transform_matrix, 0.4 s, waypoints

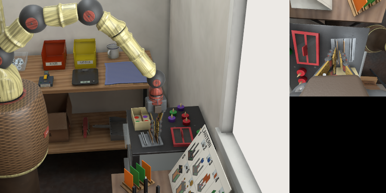R 690 128 51, 0 1 -100, -95 -32 -1, 9. Camera 864 -1671 1255, -11 86 -49, 99 12 0
matrix: 0.322 -0.947 0.003 0.690 -0.947 -0.322 0.008 0.128 -0.007 -0.006 -1.000 0.051; gripper: 0.009

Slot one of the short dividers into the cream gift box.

matrix: 0.323 -0.946 0.003 0.690 -0.946 -0.323 0.007 0.128 -0.006 -0.006 -1.000 0.051; gripper: 0.000
